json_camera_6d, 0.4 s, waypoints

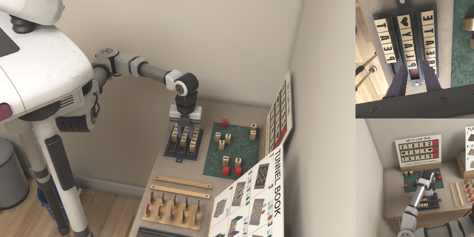R 28 58 1330, 0 76 65, 99 9 -10, 29. Base. Camera 966, 0 -76 -65
{"arm": {"position": [0.028, 0.058, 1.330], "rotation": [0.132, -0.640, 0.757, 0.991, 0.086, -0.101], "gripper": 0.029}, "base": [0.000, 0.000, 0.000]}

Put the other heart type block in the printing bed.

{"arm": {"position": [0.090, 0.041, 1.340], "rotation": [-0.534, -0.545, 0.646, 0.846, -0.331, 0.419], "gripper": 0.029}, "base": [0.000, 0.000, 0.000]}
